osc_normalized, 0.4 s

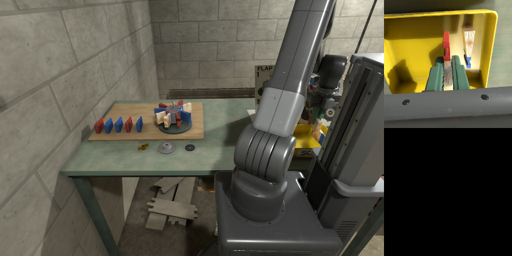R -258 -349 107, 0 0 -100, -100 -5 0, 11. Base. Camera 214 399 558, 4 -84 -54, -100 -3 -3

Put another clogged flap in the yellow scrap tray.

[-0.028, 0.008, -0.005, 0.002, -0.002, -0.035, 1.00, 0.000, 0.000, 0.000]
